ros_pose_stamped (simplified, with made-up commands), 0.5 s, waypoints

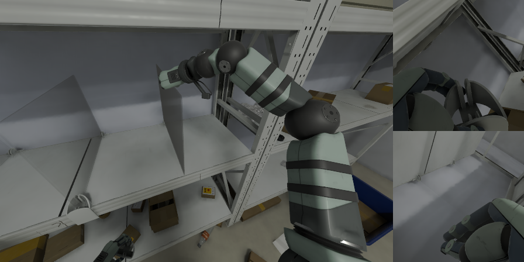R 649 -122 1401, 92 -5 -38, 1 99 -11, 0, tips 13 32 105, 18 43 106, 2 42 105, -10 40 99. L 388 181 848, 25 -36 -90, -76 51 -41, 44, tips 13 -11 104, 20 -69 106, 6 -66 105, -9 -36 47. Base. Head -22 36. Camera 138 -33 1552, 75 -30 -58, -37 -93 0
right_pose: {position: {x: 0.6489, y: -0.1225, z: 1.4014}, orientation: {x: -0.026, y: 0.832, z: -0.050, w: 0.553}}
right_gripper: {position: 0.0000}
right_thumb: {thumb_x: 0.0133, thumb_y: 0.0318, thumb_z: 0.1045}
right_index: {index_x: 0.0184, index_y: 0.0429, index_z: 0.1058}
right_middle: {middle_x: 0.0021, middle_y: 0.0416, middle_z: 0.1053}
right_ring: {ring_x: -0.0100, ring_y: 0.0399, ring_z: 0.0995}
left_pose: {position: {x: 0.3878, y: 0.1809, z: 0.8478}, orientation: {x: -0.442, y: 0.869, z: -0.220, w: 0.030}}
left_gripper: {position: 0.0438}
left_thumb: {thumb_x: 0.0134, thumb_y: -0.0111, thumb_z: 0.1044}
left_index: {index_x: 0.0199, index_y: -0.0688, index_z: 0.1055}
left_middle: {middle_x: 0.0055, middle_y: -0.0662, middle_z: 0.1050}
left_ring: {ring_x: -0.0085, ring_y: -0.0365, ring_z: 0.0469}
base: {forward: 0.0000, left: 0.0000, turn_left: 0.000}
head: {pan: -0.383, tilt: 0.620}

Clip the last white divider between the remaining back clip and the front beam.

right_pose: {position: {x: 0.6528, y: -0.1242, z: 1.4005}, orientation: {x: -0.027, y: 0.829, z: -0.052, w: 0.556}}
right_thumb: {thumb_x: 0.0099, thumb_y: 0.0648, thumb_z: 0.0855}
right_index: {index_x: 0.0159, index_y: 0.0240, index_z: 0.0964}
right_middle: {middle_x: 0.0037, middle_y: 0.0343, middle_z: 0.1012}
right_ring: {ring_x: -0.0092, ring_y: 0.0359, ring_z: 0.0974}
left_pose: {position: {x: 0.3874, y: 0.1810, z: 0.8481}, orientation: {x: -0.443, y: 0.869, z: -0.220, w: 0.030}}
left_gripper: {position: 0.0288}
left_thumb: {thumb_x: 0.0161, thumb_y: -0.0470, thumb_z: 0.0934}
left_index: {index_x: 0.0181, index_y: -0.0512, index_z: 0.1026}
left_middle: {middle_x: 0.0045, middle_y: -0.0492, middle_z: 0.1000}
left_ring: {ring_x: -0.0085, ring_y: -0.0366, ring_z: 0.0469}
base: {forward: -0.0001, left: 0.0000, turn_left: 0.000}
head: {pan: -0.381, tilt: 0.620}
